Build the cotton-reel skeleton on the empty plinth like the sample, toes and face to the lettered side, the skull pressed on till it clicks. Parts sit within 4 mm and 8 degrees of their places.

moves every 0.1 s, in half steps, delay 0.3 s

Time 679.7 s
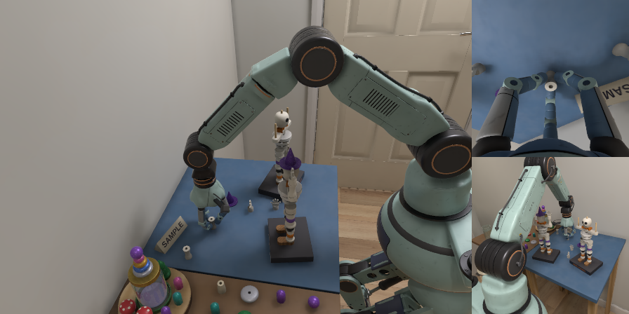C536 R467679423500600500400500491012t500487646i513507647m487508647e534561421

hold
Rt500504498i495497497m505497497
hold
hold
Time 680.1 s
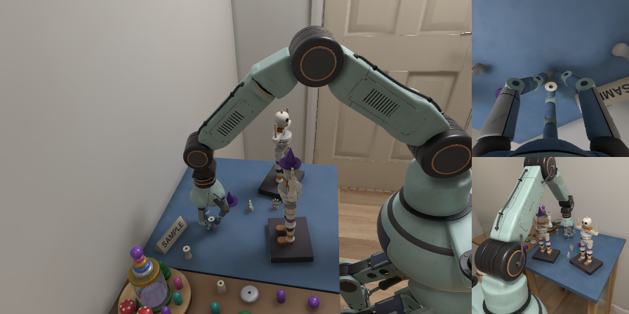C536 R467679423500600500400500491009t500488646i511506646m488507646e534561421

R508488506
R517474513
R531452523
R543434528500502500500
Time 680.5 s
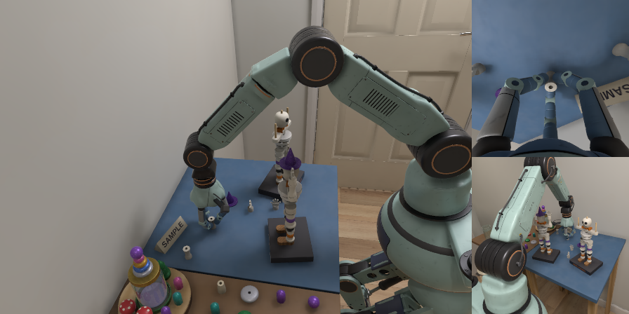C536 R467679423500600500400500490009t500488646i511506646m488507646e535560421

R549422532
R551420536
R552420538
R551420536502502498500
